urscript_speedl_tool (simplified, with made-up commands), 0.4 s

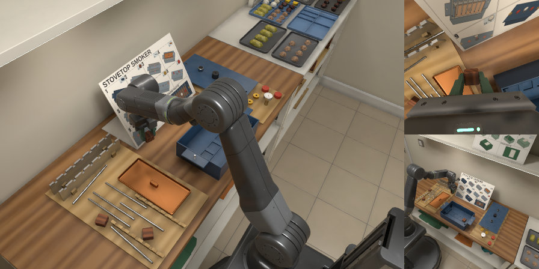R -136 916 789, 0 100 0, 79 0 62, 33. Base. Camera 1036, 5 75 66, 100 -7 0

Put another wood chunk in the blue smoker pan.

speedl(in_tool([-0.059, 0.172, -0.009, 0.00, 0.00, 0.70]), a=5)
rq_move(254)
set_base([0.000, 0.000, 0.000])
